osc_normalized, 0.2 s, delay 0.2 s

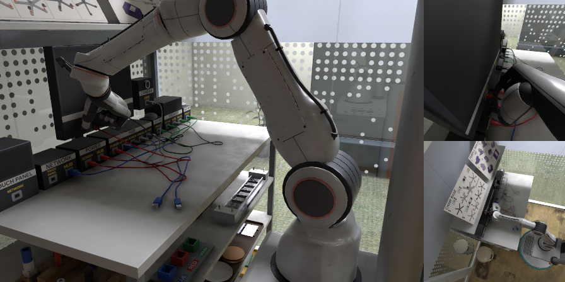R 782 -204 121, 54 -2 -84, -6 -100 -1, 0, tips 24 53 154, 26 79 157, 9 64 89, -14 61 80, -32 59 73. Base. Camera -1 608 415, 40 -87 -30, -91 -42 -1

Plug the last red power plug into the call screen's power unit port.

[0.008, -0.004, 0.004, -0.001, -0.009, -0.008, 1.00, 0.000, 0.000, 0.000, 0.000, 0.000, 0.000, 0.000, 0.000, 0.000, 0.000, 0.000, 0.000, 0.000, 0.000, 0.000, 0.000, 0.000, 0.000]
